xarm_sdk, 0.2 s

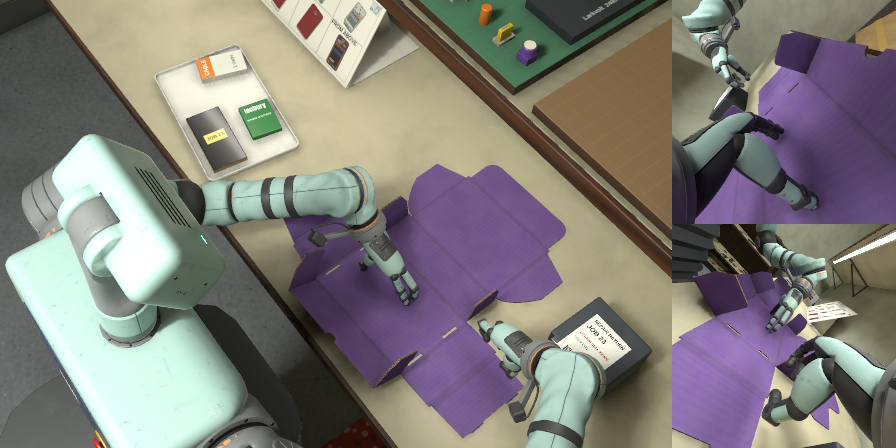R 481 -193 60, 3 18 -98, 11 98 19, 22, tips 14 15 91, 14 63 91, 5 37 62. L 435 26 13, 1 -3 -100, -21 98 -3, 81, tips 13 10 102, 17 -89 104, 3 -90 105. Base. Camera -35 -471 1312, 31 42 -85, 81 -59 0
right.set_servo_cartesian([480.8, -192.9, 59.7, 169.3, 0.6, 173.7])
right.set_gripper_position(231)
right.move_thumb(13.7, 15.3, 90.7)
right.move_index(13.7, 63.0, 91.1)
right.move_middle(5.2, 36.7, 62.3)
left.set_servo_cartesian([434.9, 25.8, 12.6, -178.2, 0.4, -167.6])
left.set_gripper_position(850)
left.move_thumb(12.8, 10.4, 102.4)
left.move_index(17.5, -89.0, 104.3)
left.move_middle(3.3, -89.7, 104.9)
base.move(0.0, 0.0, 0.0)

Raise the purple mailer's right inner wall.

right.set_servo_cartesian([458.2, -228.4, 30.2, 170.5, 0.1, 174.5])
right.set_gripper_position(233)
right.move_thumb(13.7, 15.8, 90.3)
right.move_index(13.7, 63.2, 91.2)
right.move_middle(5.2, 36.7, 62.4)
left.set_servo_cartesian([435.3, 26.6, 2.9, -177.8, 0.1, -167.5])
left.move_thumb(13.6, 5.6, 103.6)
left.move_index(17.3, -89.4, 104.4)
left.move_middle(2.3, -89.9, 105.5)
